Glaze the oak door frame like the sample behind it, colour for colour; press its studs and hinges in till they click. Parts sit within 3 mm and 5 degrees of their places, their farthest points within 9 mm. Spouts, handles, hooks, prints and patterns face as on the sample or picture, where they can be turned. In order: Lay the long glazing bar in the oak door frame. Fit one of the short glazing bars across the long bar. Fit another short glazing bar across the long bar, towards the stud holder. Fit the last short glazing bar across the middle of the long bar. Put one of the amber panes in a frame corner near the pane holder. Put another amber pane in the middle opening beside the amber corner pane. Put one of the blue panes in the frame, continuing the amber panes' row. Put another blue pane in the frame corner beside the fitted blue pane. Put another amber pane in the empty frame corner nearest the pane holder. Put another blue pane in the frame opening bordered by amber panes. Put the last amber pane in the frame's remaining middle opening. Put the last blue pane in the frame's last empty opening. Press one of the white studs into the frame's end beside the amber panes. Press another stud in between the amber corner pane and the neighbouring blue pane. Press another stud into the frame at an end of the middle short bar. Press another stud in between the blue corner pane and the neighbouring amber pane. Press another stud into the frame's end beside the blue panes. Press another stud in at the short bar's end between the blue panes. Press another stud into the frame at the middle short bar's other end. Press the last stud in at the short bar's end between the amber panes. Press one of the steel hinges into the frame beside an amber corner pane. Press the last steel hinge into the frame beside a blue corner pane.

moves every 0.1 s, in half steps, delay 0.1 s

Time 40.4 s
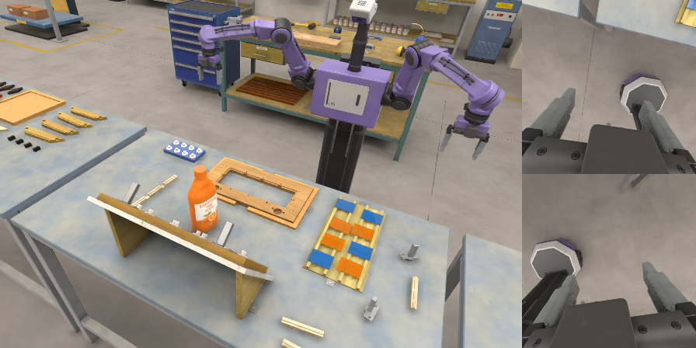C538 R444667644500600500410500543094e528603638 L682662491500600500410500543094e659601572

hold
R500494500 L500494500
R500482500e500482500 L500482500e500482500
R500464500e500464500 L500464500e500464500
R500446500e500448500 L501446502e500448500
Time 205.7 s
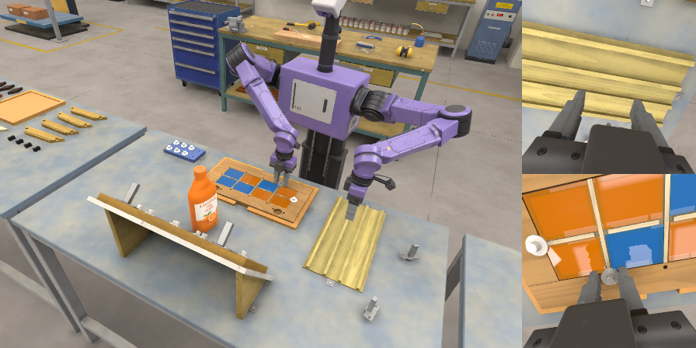C538 R530715507499600499411500546028e487608557 L587698451500600500546500589067e662627485

R500480503
R487468509
R462460519500500500497
R431464531e445476554
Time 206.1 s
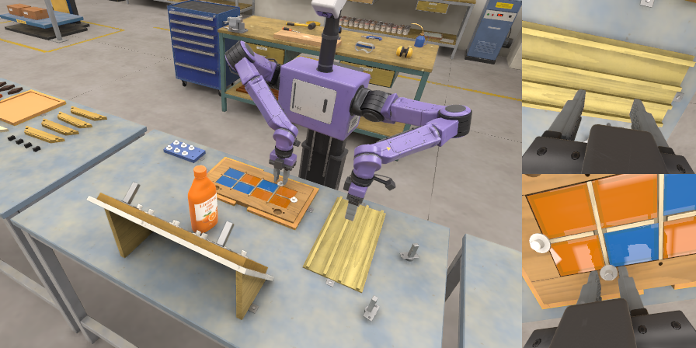C538 R529712508499600499411500545026e486607558 L587698451500600500546500589067e662627485

R402476545e428484568
R384490555e421492578
R375498559e421498585
R375500559e427502591
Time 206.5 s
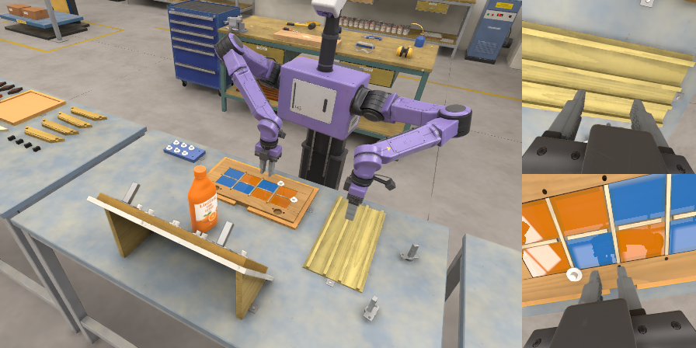C538 R513708515500600499411500546025e475603569 L586698451500600500546500589067e662627485

R375500559e432506595
R375500559e439510597
R375500559e443516599
R373500560e449520602
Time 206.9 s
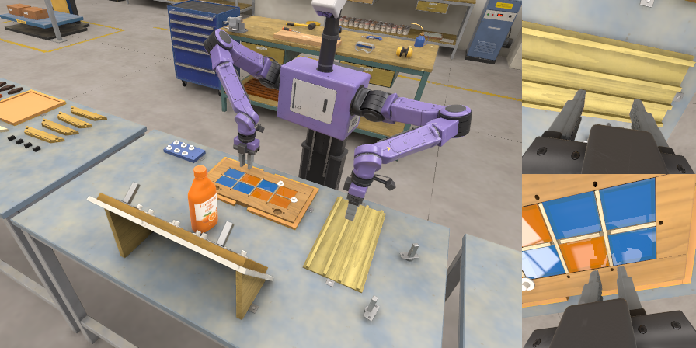C538 R492708525500600499411501546025e463604585 L587698451500600500546500589067e662627485

R372500558e457526602
R372502558e464530599
R372502558e470532597
R373500560e477536592
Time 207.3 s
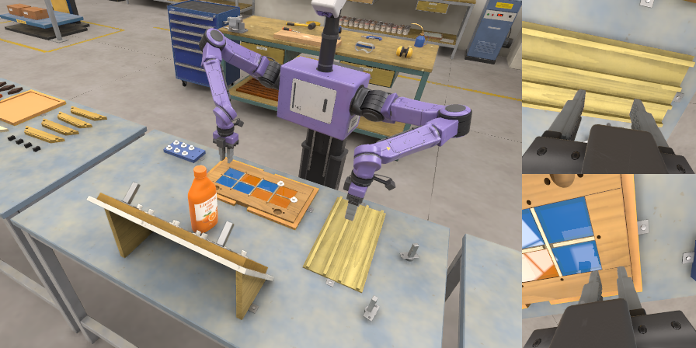C538 R470708535500600499411501545025e455608603 L586698451500600500546500589067e662627485

R373500560e482538586
R372500558e488540580
R372500558e492540572
R371500560503500500500e494540561
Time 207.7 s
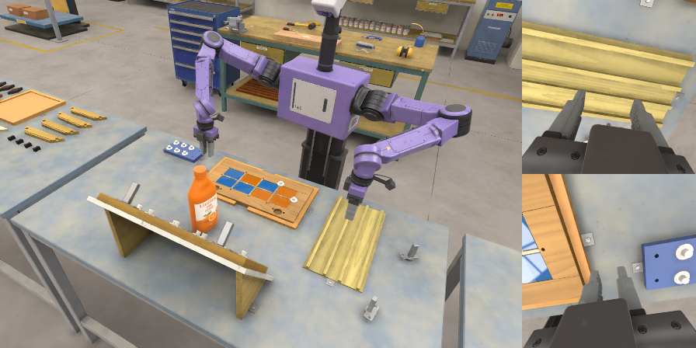C538 R449708545500600498411501545025e451615619 L586698451500600500546500589067e662626485

R371502560e497538551
R386508554e497532534
R410516542e497526520
R441516527
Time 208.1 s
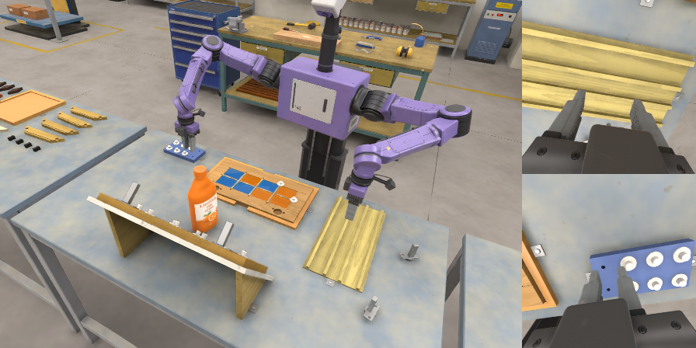C538 R429709554501600499411501545025e450621629 L586698451500600500546500589067e662627485

R469512515
hold
hold
hold
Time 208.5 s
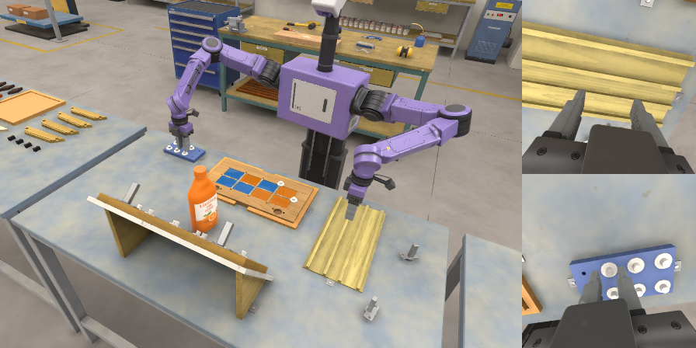C538 R423711557500600500411500545025e450624630 L586698451500600500546500589067e662627485

hold
R501520502
R504536502
R505538504
R502524503
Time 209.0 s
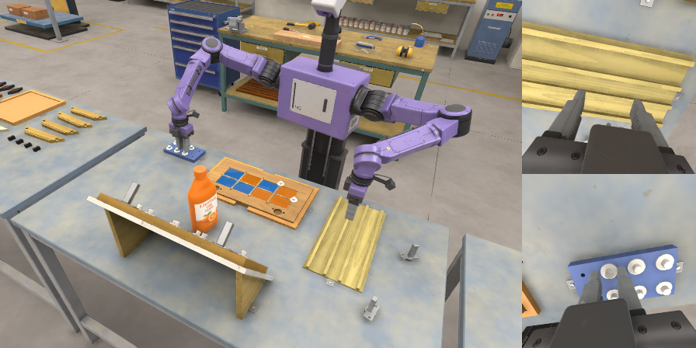C538 R423713557500600500411500545025e450624629 L587698451500600500546500589067e661627485

R501510502
hold
hold
hold
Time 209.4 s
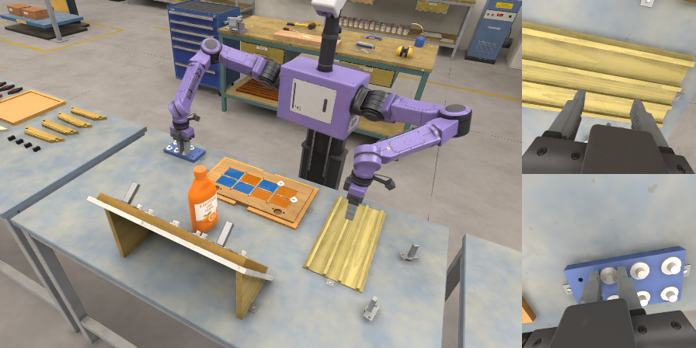C538 R424716557500600500411500545025e449625628 L586698451500600500546500589067e662627485

R500500500500500500475
hold
hold
R500500500
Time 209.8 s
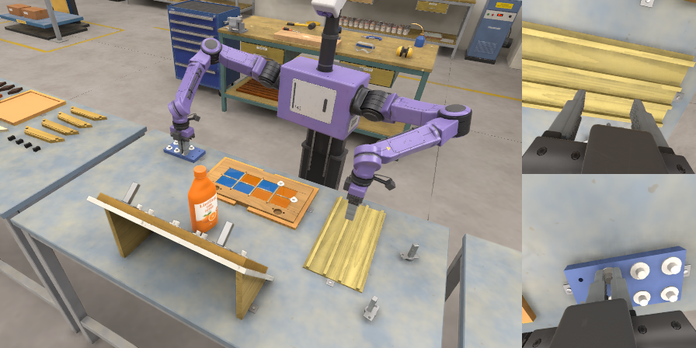C538 R424716557500600500411500545011e449625628 L586698451500600500546500589067e662627485

R503482498
R513450494
R539432482e509480513
R578440465500500500500e509470499
R609464453e506464474
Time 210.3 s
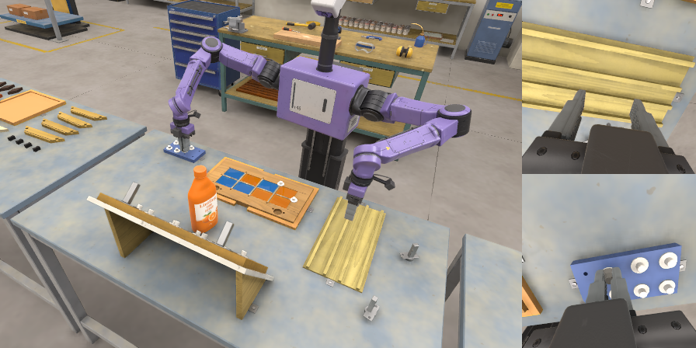C538 R425710556500600499411500546011e450623630 L586698451500600500546500589067e661627485

R624484444e505458455
R628496442e506456442
R629500443e508456431
R629502443e511458421
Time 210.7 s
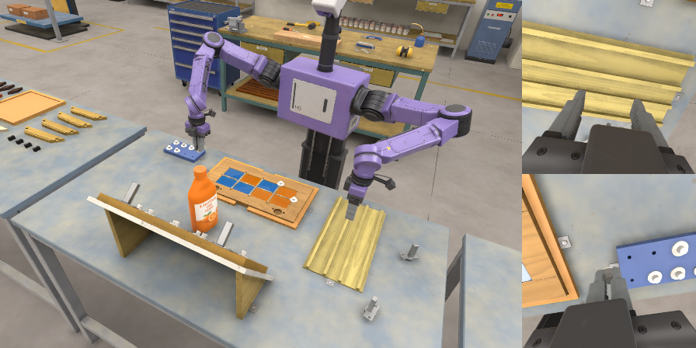C538 R445705547499600500411499546011e451616624 L587698451500600500546500589067e661627485

R631500442e517460412
R632502441e522462406
R632500441e528464402
R630500442e535468397
